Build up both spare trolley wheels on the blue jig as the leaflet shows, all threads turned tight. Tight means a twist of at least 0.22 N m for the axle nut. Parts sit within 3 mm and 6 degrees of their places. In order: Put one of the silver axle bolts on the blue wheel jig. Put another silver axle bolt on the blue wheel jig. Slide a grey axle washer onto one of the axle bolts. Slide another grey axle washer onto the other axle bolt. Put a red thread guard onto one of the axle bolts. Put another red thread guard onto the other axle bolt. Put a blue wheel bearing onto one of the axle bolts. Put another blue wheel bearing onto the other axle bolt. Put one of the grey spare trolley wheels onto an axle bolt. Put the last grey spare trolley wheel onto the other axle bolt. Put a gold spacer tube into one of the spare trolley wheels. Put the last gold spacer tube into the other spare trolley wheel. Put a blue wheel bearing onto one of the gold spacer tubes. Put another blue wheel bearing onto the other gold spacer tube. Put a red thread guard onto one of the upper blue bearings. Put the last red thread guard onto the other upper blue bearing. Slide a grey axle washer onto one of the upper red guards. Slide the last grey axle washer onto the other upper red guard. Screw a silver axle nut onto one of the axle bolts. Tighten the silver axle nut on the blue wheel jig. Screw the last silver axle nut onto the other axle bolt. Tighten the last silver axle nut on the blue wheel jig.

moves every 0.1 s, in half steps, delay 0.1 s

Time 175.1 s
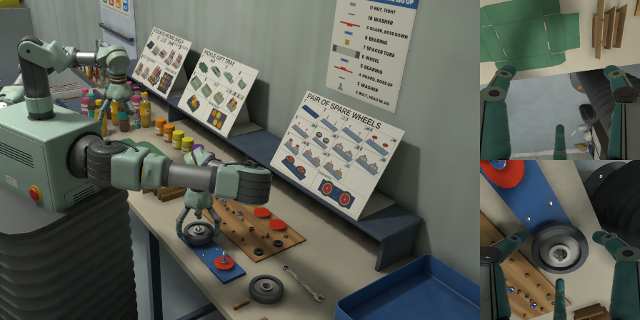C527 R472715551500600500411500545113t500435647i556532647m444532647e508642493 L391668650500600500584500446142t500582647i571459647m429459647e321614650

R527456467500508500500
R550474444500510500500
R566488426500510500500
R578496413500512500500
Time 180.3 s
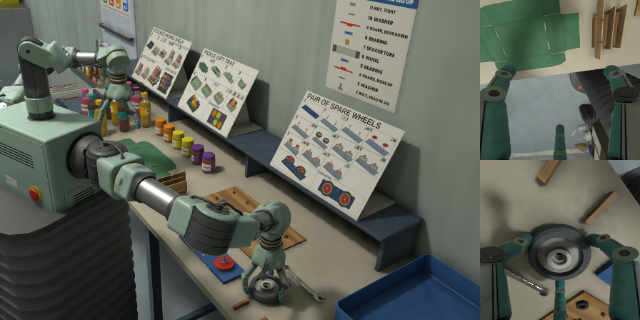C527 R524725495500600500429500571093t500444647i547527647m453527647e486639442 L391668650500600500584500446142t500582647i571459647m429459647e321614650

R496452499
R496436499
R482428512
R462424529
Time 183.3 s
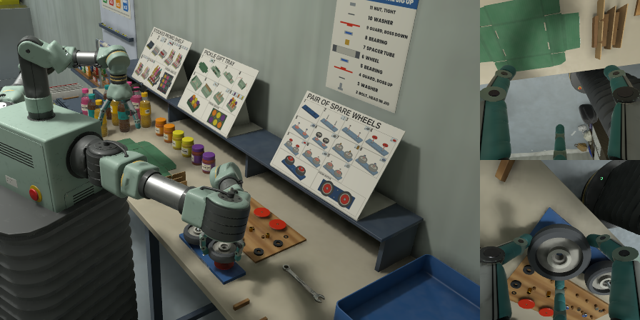C527 R493712520500600500429500570093t500444647i547527647m453527647e493638451 L391668650500600500584500446142t500582647i571459647m429459647e321614650

R498508498
R498510500
R498510500
R498510500
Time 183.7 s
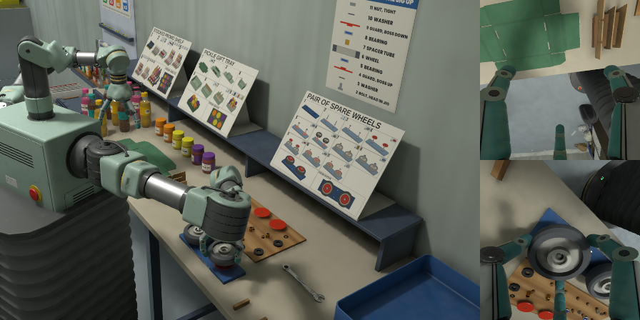C527 R493715520500600500429500571093t500444647i547527647m453527647e494638452 L391668650500600500584500446142t500582647i571459647m429459647e321614650

R498508500
R496510499
R496510499
R496510499
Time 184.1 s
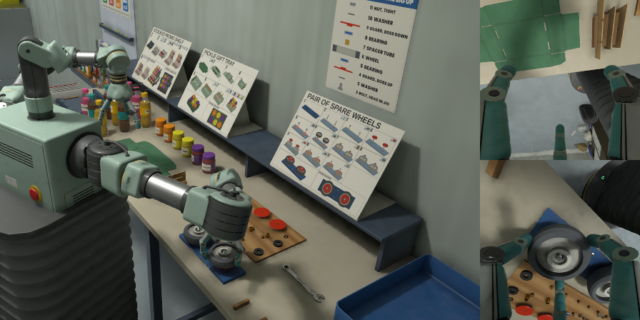C527 R493717520500600500429500570093t500444647i547527647m453527647e494638453 L391668650500600500584500446142t500582647i571459647m429459647e321614650

R498508500
R498506498
R498504498
R496502499
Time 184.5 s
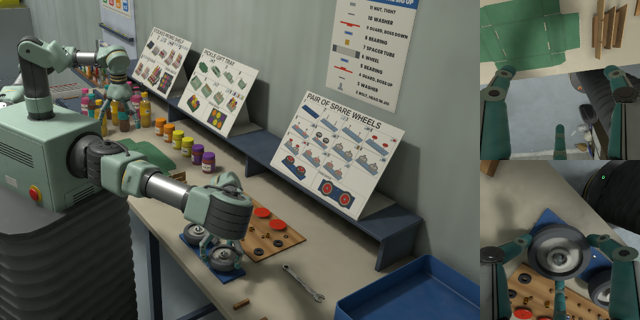C527 R493720520500600500429500570093t500444647i547527647m453527647e494638453 L391668650500600500584500446142t500582647i571459647m429459647e321614650

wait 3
Rt500513499i484490498m517490498
Rt500504500i495497500m506497500
Rt500499500i501500500m499500500
Rt500498500i502501500m498501500
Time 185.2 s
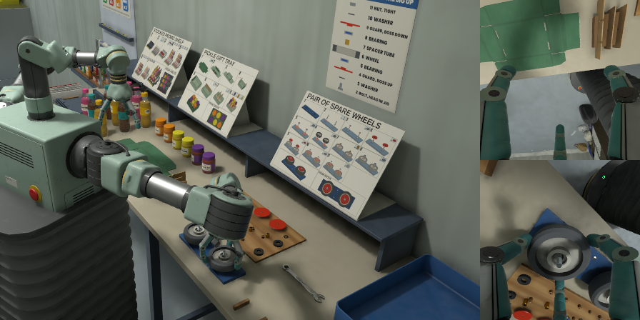C527 R493720520500600500429500570096t500442647i548527647m452527647e495638453 L391668650500600500584500446142t500582647i571459647m429459647e321614650

R498498498t500497500i502502500m497502500
Rt500497500i503502500m497502500
hold
Rt500499500i502502500m498502500
hold
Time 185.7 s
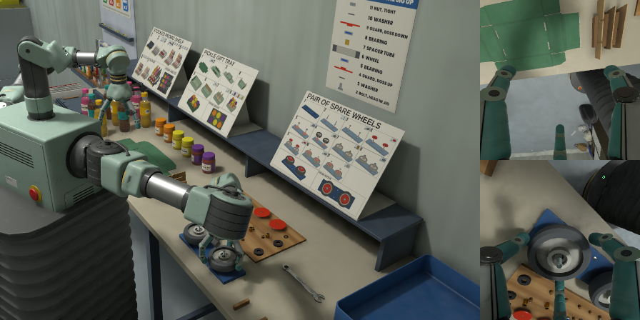C527 R493720520500600500429500570104t500439647i551530647m448530647e495638453 L391668650500600500584500446142t500582647i571459647m429459647e321614650

Ri501501500
R496494499
R496484499
R498470500
R498458500
R498452500
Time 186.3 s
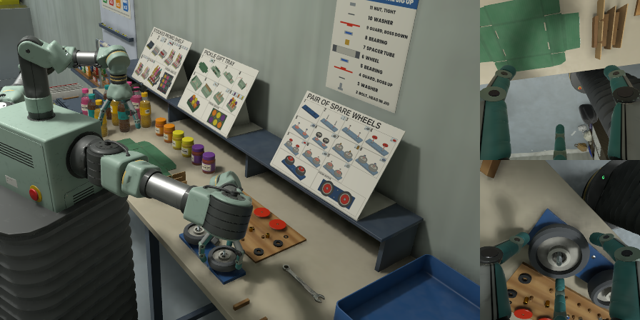C527 R493718520500600500429500571105t500439647i552530647m448530647e494638453 L391668650500600500584500446142t500582647i571459647m429459647e321614650

R496448499t500501500
R498452500
R496466499
hold
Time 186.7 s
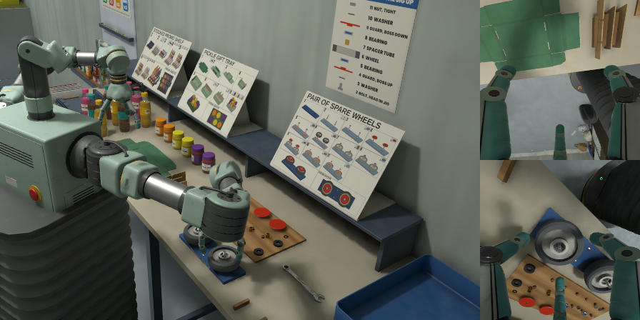C527 R493710520500600500429500570104t500440647i552530647m448530647e493637451 L391668650500600500584500446142t500582647i571459647m429459647e321614650

hold
hold
R512496514500492500500t500504500i497498500m503498500
R526496530500486500500t500512500i490494500m510494500
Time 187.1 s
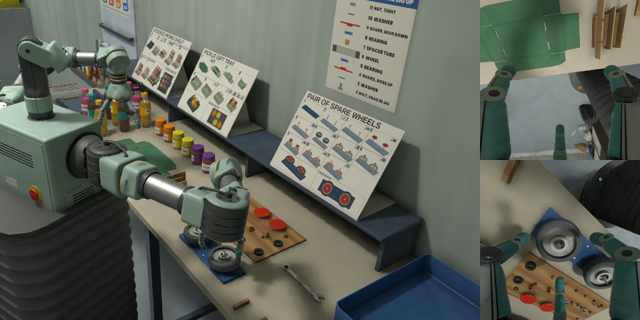C527 R493708520500600500429500570104t500440647i552530647m448530647e493637450 L391668650500600500584500446142t500582647i571459647m429459647e321614650

R539496543500480500500m510494500
R542498548500480500500t500508500i490494500m510494500
R544498550500478500500t500504500i490494495m510494495
R546498550500480500500t500503500i490494492m510494492
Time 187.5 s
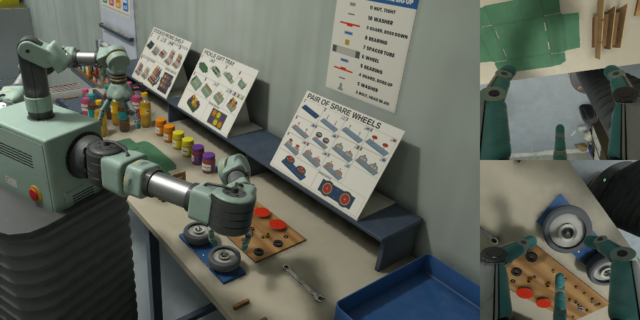C527 R499708527500600500422500563082t500451647i542524647m458524647e497637457 L391668650500600500584500446142t500582647i571459647m429459647e321614650

R546496550500480498500t500509494i489494487m511494487
R544496548500480498500t500512490i490494490m510494490
R544496548500478498500t500512488i490495494m510495494e525492558 Le504502501
R544498550500478500500t500512491i491495498m509495498
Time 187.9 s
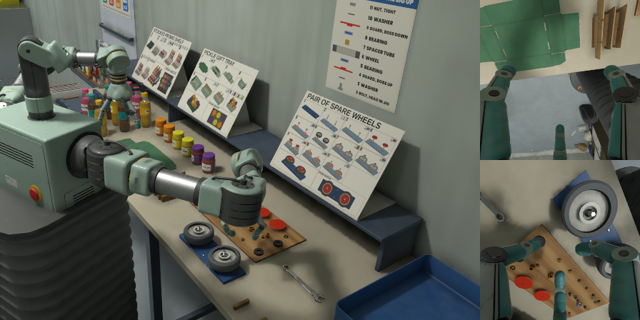C527 R508708536500600500415500552054t500461641i528516635m472516635e502637466 L391668650500600500584500446142t500582647i571459647m429459647e321614650

R546496550500480498500i490494499m510494499
R546498550500480500500t500505498i495497499m505497499
R544502548500480498500t500504500i495497500m505497500
R542508548500480498500t500506500
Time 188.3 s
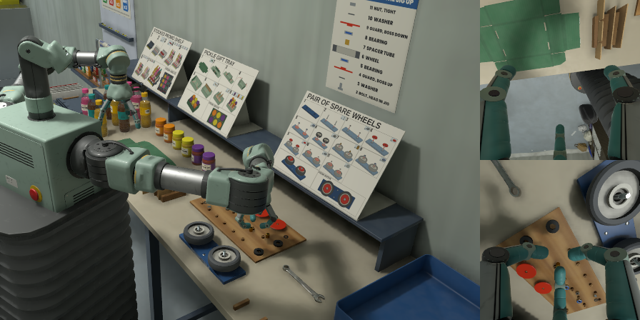C527 R517708545500600500408500540030t500473633i518510633m482510632e505636477 L391668650500600500584500446142t500582647i571459647m429459647e321614650

R539522543500480498500t500506500
R535532541502480500500t500505500
R530546532502478500500t500505500
R523550527500480500500t500501498i497498498m503498498
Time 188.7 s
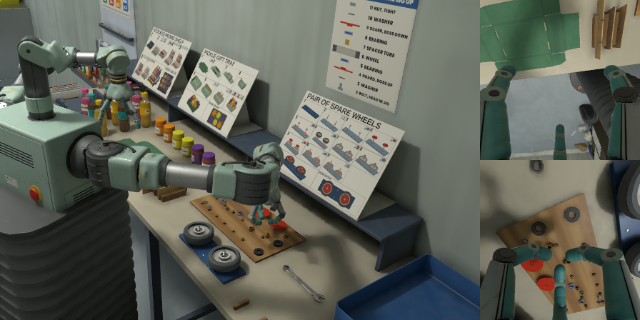C527 R525712553500600500404500528022t500479633i515509633m485509633e508637487 L391668650500600500584500446142t500582647i571459647m429459647e321614650

R516546518500482498500t500504497i493496496m507496496
R508532513500486498500t500501500i501500500m500501500
R503516506i502501501m498501501
Rm496502502
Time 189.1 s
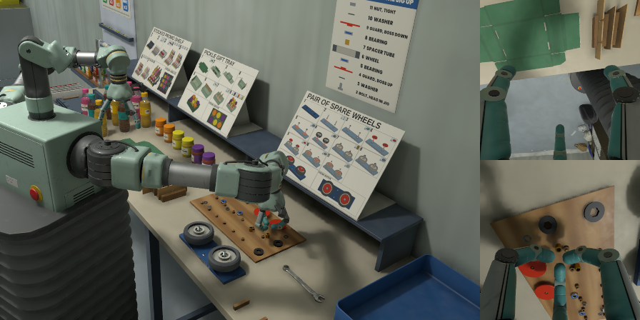C527 R529721558499600500401500517013t500483631i511507630m489507630e508640493 L391668650500600500584500446142t500582647i571459647m429459647e321614650

hold
hold
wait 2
R498502498
R498510498
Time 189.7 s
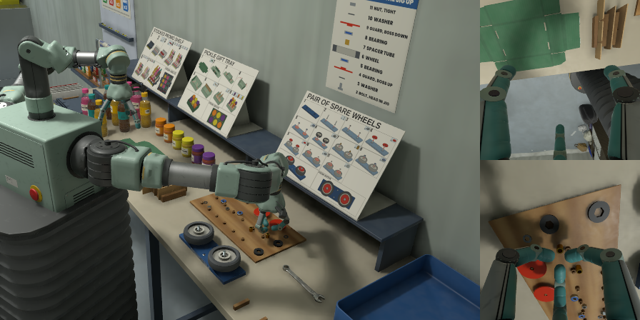C527 R529722558500600500401500515018t500482633i514508632m485509632e509641494 L391668650500600500584500446142t500582647i571459647m429459647e321614650

R498522498
R498528500
R496522499
R498512502
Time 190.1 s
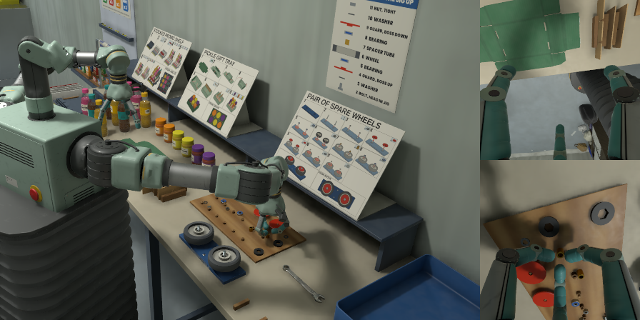C527 R529726558500600500401500516018t500482633i514508632m485509632e509642494 L391668650500600500584500446142t500582647i571459647m429459647e321614650

hold
hold
R496496497
hold
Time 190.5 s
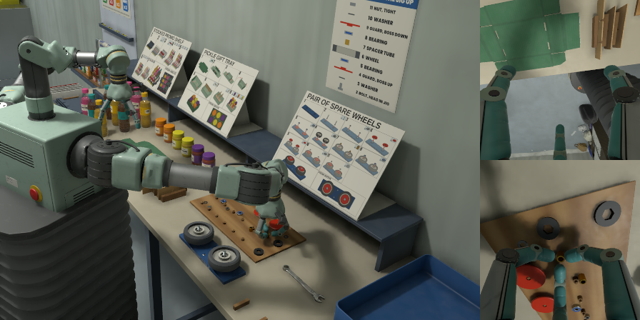C527 R529728558500600500401500516018t500482633i514508632m485509632e508643495 L391668650500600500584500446142t500582647i571459647m429459647e321614650

hold
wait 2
Rt500506500i496498500m504498500
hold
Rt500505500m504498500
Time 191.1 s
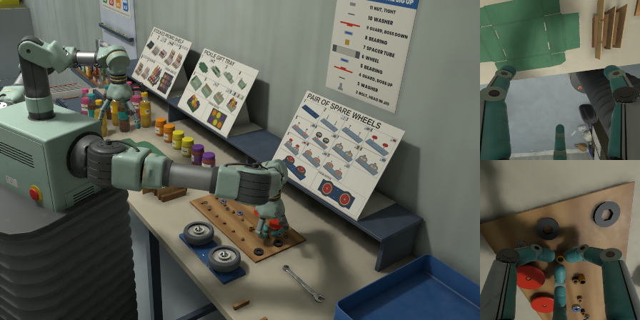C527 R529728558500600500401500516017t500484633i514508632m485508632e508643495 L391668650500600500584500446142t500582647i571459647m429459647e321614650

Rt500505500i496498500m504498500
Rt500504500i496498500m504498500
Rt500500499i499500500m501500500
Rt500501498i497498497m503498497
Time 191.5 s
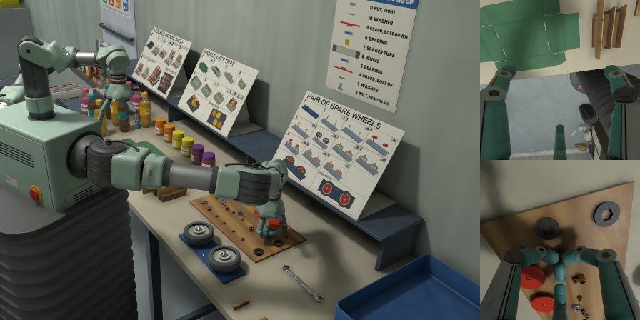C527 R529727558500600500401500516007t500489633i510506633m490506633e508643495 L391668650500600500584500446142t500582647i571459647m429459647e321614650

Rt500502497i496497496m504497496
R498496500
R498488500t500503498i495497497m505497497
R498476500t500504498i495497496m505497496
R496464499i494497496m506497496
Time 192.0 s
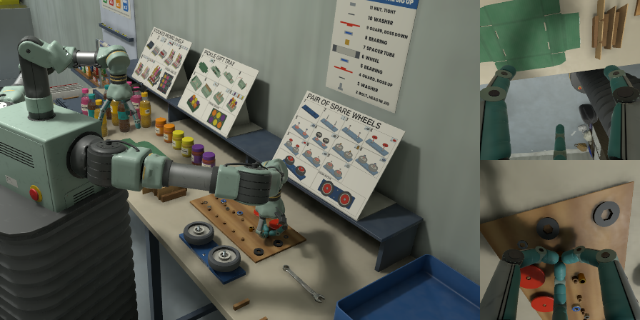C527 R529727558500600500401500516007t500489632i510506632m490506632e508643495 L391668650500600500584500446142t500582647i571459647m429459647e321614650

R496452497
R495440495t500505497i493496495m507496495
R482434482
R459436458
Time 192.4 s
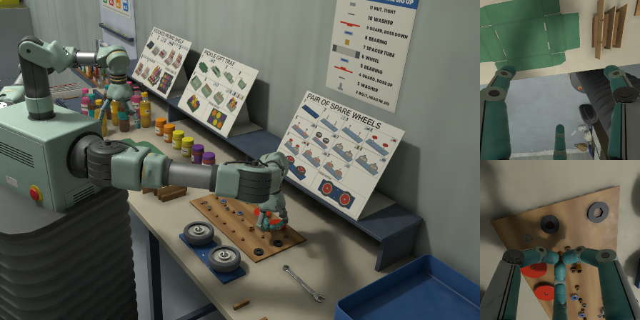C527 R529720558500600500401500516007t500489632i510506632m490506632e508640493 L391668650500600500584500446142t500582647i571459647m429459647e321614650

R436452435
R422474417
R415490410
R413498408
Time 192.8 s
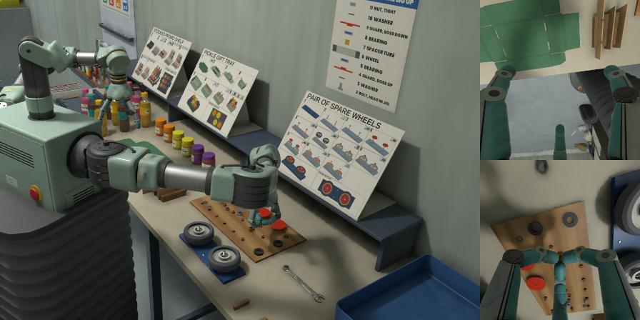C527 R520711548500600500401500515007t500489632i510506632m490506632e506637480 L391668650500600500584500446142t500582647i571459647m429459647e321614650

R413498410
R415498412
R422498419
R434498431
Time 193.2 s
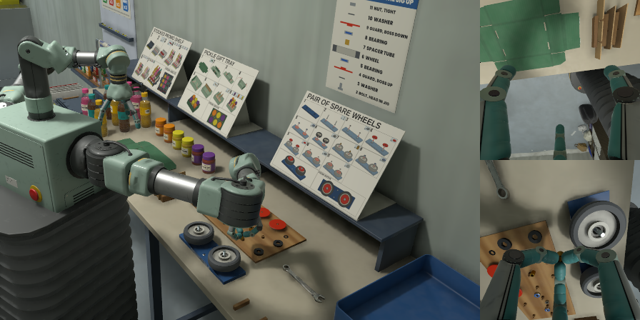C527 R504711531500600500401500516007t500489632i510506632m490506632e500638462 L391668650500600500584500446142t500582647i571459647m429459647e321614650

R450498447
R465498463
R479498479e486504482
R489498491e493506493
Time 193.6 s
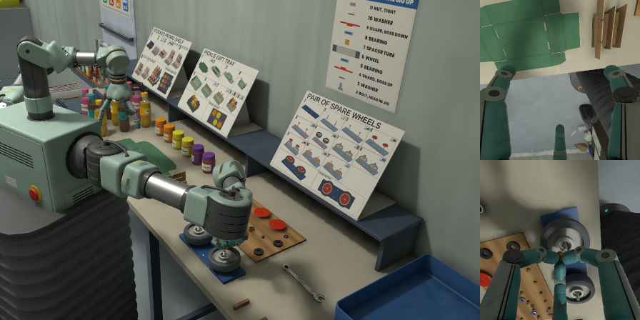C527 R495711521500600500401500516007t500489632i510506632m490506632e494637452 L391667650500600500584500446142t500582647i571459647m429459647e321614650

hold
hold
hold
hold
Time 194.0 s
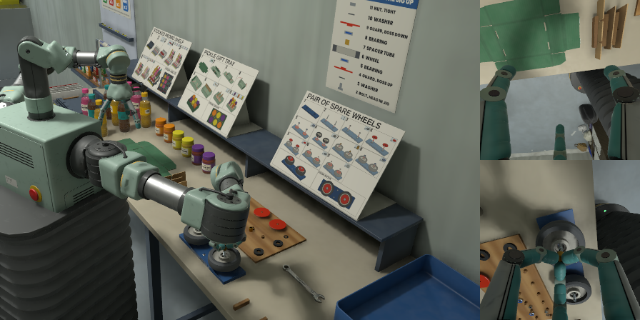C527 R494711520500600500401500516007t500489632i510506632m490506632e493638451 L391668650500600500584500446142t500582647i571459647m429459647e321614650

R496498499
R496502499
R496504499
R498506500
R498504500
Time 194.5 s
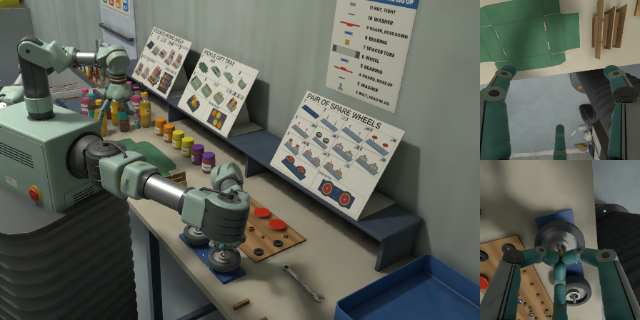C527 R493712520500600500401500515007t500489632i510506632m490506632e493638451 L391668650500600500584500446142t500582647i571459647m429459647e321614650

R498504500
R498504500
R498506500
R498506500
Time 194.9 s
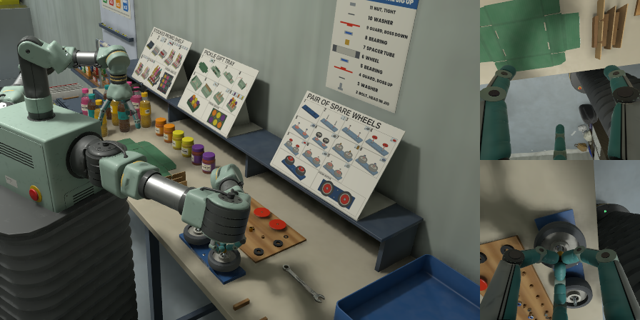C527 R494714520500600500401500516007t500489632i510506632m490506632e493638451 L391668650500600500584500446142t500582647i571459647m429459647e321614650

R496508499
R496508499
R496508499
R498508500
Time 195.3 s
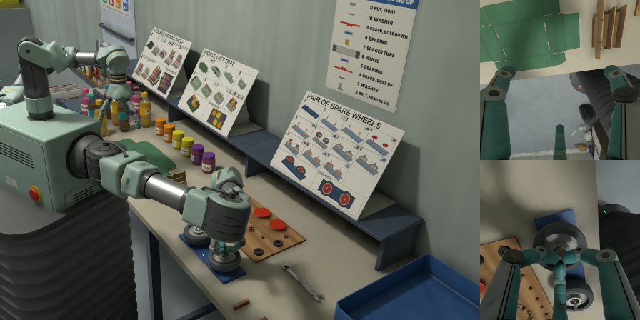C527 R493716520500600500401500516007t500489632i510506632m490506632e493638452 L391668650500600500584500446142t500582647i571459647m429459647e321614650

R498508500
R498508500
R498508500
R496506499
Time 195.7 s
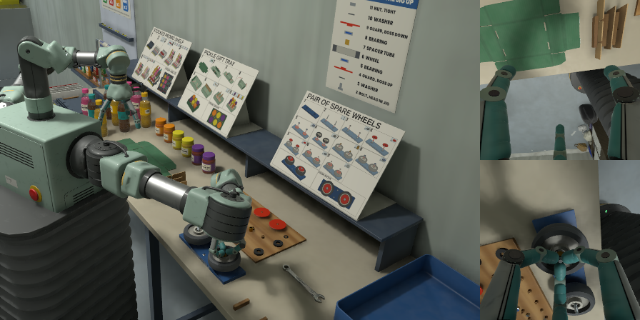C527 R493718520500600500401500516007t500489632i510506632m490506632e494638452 L391668650500600500584500446142t500582647i571459647m429459647e321614650

R496504499
R498502498
R498500498
hold
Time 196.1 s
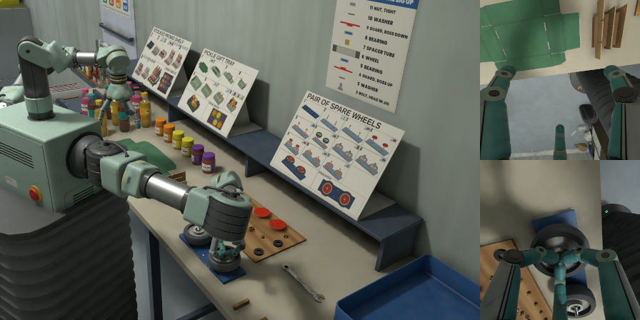C527 R494719520500600500401500515007t500489632i510506632m490506632e494638453 L391668650500600500584500446142t500582647i571459647m429459647e321614650

hold
Rt500503498i495497496m505497497
Rt500501499i498499499m502499499
Rt500499500i501500500m499500500
Rt500498500i502501500m498501500
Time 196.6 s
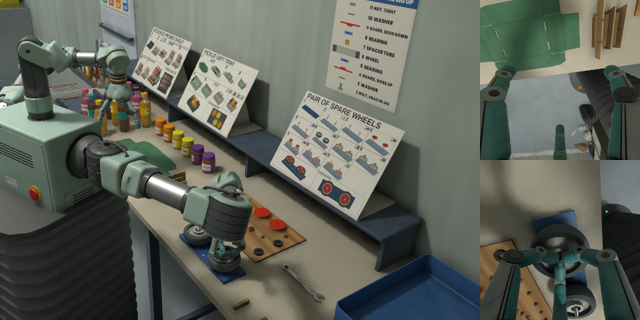C527 R493719520500600500401500516007t500489632i510506632m490506632e494638453 L391668650500600500584500446142t500582647i571459647m429459647e321614650

Rt500496500i503502500m497502500
Rt500495500i504503500m496503500
Rt500496500
hold
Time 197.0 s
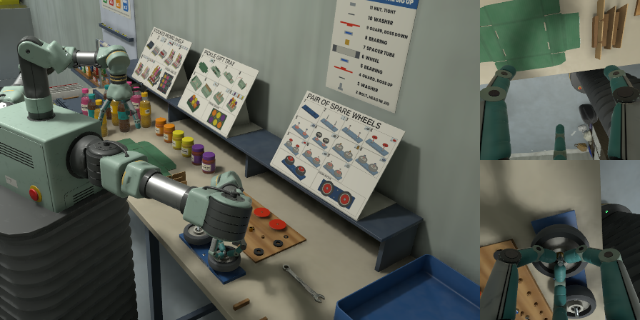C527 R494719520500600500401500516015t500484632i513508632m487508632e494638453 L391668650500600500584500446142t500582647i571459647m429459647e321614650

R496494499
R496484499
R498472500
R498470500
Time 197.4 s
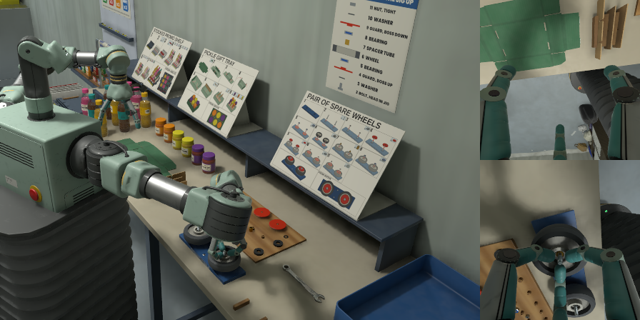C527 R493718520500600500401500516018t500483632i515509632m485509632e494638452 L391668650500600500584500446142t500582647i571459647m429459647e321614650

R499474504
R506476519
R517476541
R529480568500498500500
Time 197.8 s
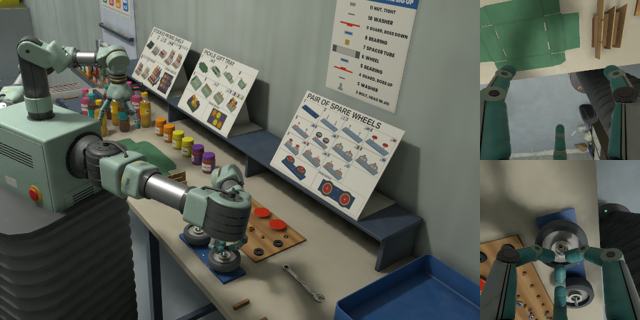C527 R495713523500600500401500516018t500483632i515509632m485509632e495638454 L391667650500600500584500446142t500582647i571459647m429459647e321614650

R539488588
R543494601
R543498602
R543496601e538492606
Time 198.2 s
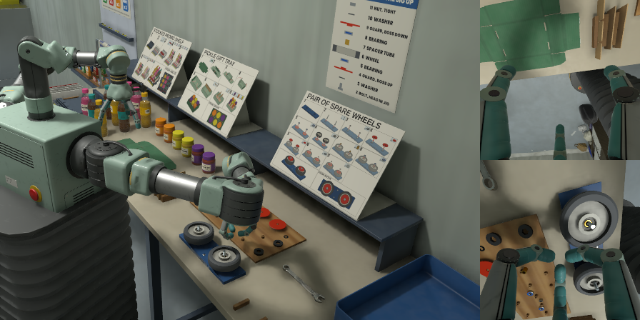C527 R502712537500600499401500515018t500483632i515509632m485509632e501638466 L391668650500600500584500446142t500582647i571459647m429459647e321614650

R543498601e533488605
R544506599
R540520592
R532534575
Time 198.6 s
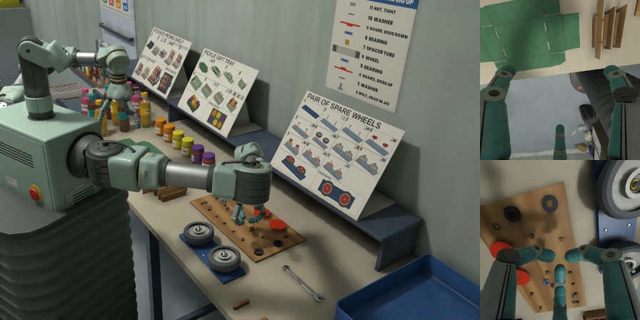C527 R510713556499600499401500515018t500483632i515509632m485509632e507636485 L391668650500600500584500446142t500582647i571459647m429459647e321614650

R523542553
R512540532
R506530517
R501514506
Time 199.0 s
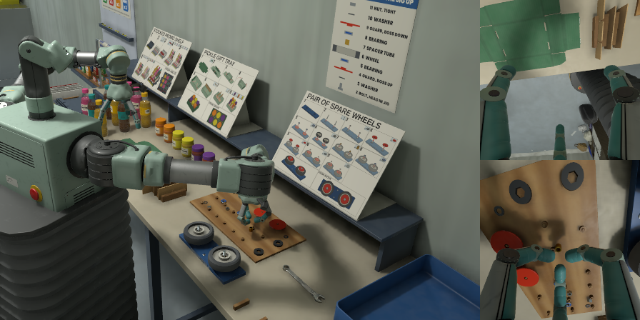C527 R515720565499600499401500515018t500483632i515509632m485509632e509639498 L391668650500600500584500446142t500582647i571459647m429459647e321614650

hold
R498498500
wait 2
R496504499
R496510497
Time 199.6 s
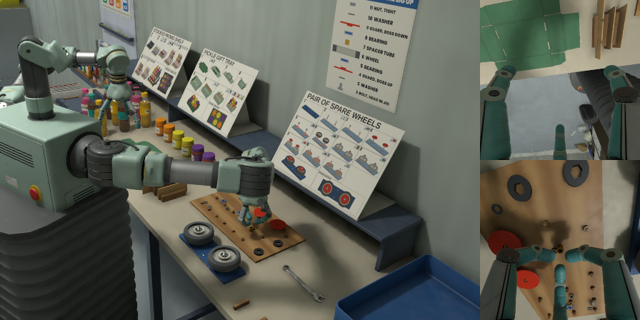C527 R515722566500600500401500515018t500483632i515509632m485509632e509641499 L391668650500600500584500446142t500582647i571459647m429459647e321614650

R498516498
R498516500
R498516500
R496514499
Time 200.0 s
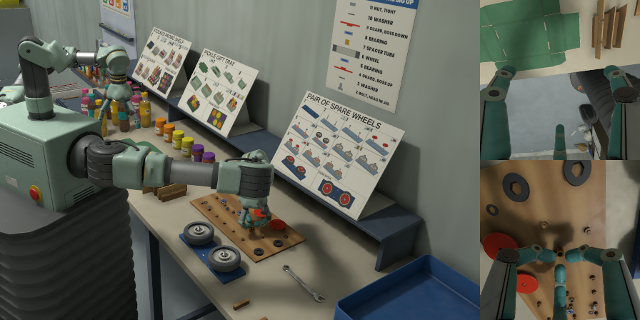C527 R515725566500600500401500515018t500483632i515509632m485509632e509642500 L391668650500600500584500446142t500582647i571459647m429459647e321614650

R498512498
R498506500
R498502500
hold
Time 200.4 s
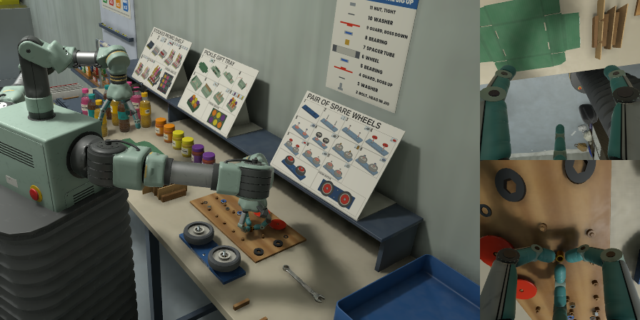C527 R515728566500600500401500515018t500483632i515509632m485509632e509643500 L391668650500600500584500446142t500582647i571459647m429459647e321614650

hold
hold
Rt500505500i496498500m504498500
hold
Rt500505500i496498500m504497500
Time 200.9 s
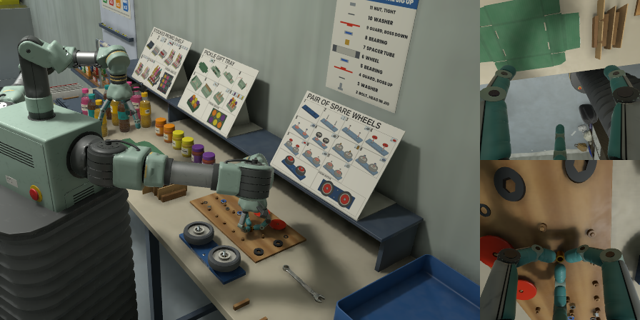C527 R515728566500600500401500515014t500485632i513508632m487508632e509643500 L391668650500600500584500446142t500582647i571459647m429459647e321614650

Rt500504500i496497500m504497500
Rt500504500i496497500m504497500
Rt500500499i499499499m501499499
Rt500502498i497498497m503498497
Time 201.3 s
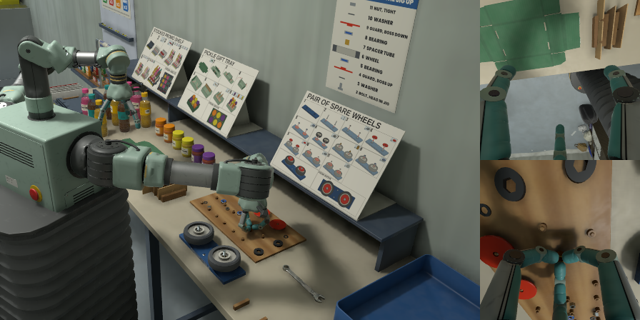C527 R515727566500600500401500515008t500489633i511506633m490506633e509643500 L391668650500600500584500446142t500582647i571459647m429459647e321614650

Rt500502497i496498496m504498496
R498496498
R498488498
R498476498t500503498i495497497m505497497
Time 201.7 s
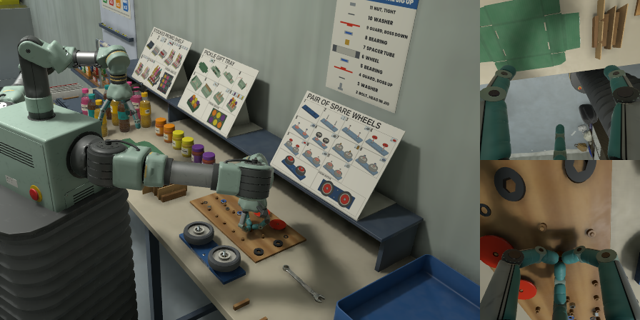C527 R515727566500600500401500515007t500489632i510506632m490506632e509643500 L391668650500600500584500446142t500582647i571459647m429459647e321614650

R498464500t500504498i494497496m505497496
R496454499m506497496
R494444497
R479438493
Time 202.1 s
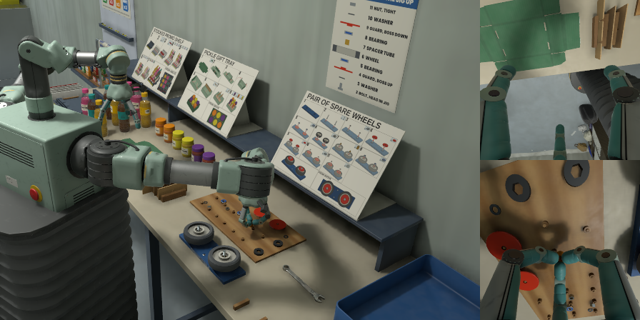C527 R515720566500600500401500515007t500489632i510506632m490506632e509640498 L391668650500600500584500446142t500582647i571459647m429459647e321614650

R456436484
R427450474
R408470466
R396488462
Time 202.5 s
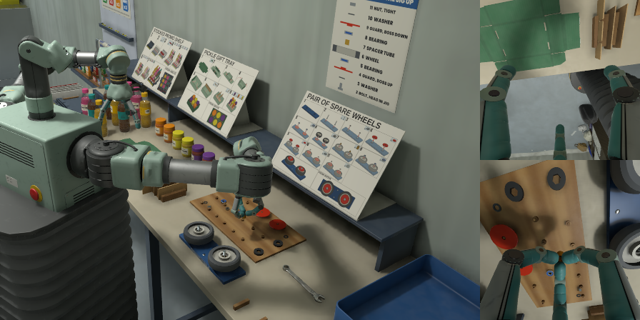C527 R506712563500600500401500515007t500489632i510506632m490506632e509637495 L391668650500600500584500446142t500582647i571459647m429459647e321614650

R392496462
R394498462e501498494
R396500462
R404500465
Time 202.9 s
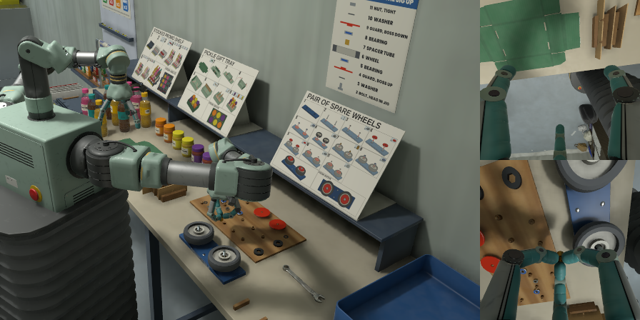C527 R487711556500600500401500515007t500489632i510506632m490506632e508637491 L391668650500600500584500446142t500582647i571459647m429459647e321614650

R417498471
R436498478
R458498484
R475498491
